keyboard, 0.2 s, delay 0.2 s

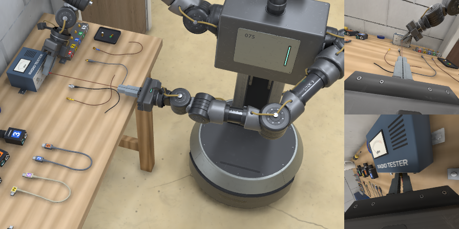R -433 1309 1173, -40 76 -51, 22 62 76, 8. L -167 1311 1093, -96 1 27, 27 1 96, 0. Camera 1358, 0 80 60, 100 0 0

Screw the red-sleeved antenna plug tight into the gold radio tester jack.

R> a1 s1 i11 l3 z15 L> z3
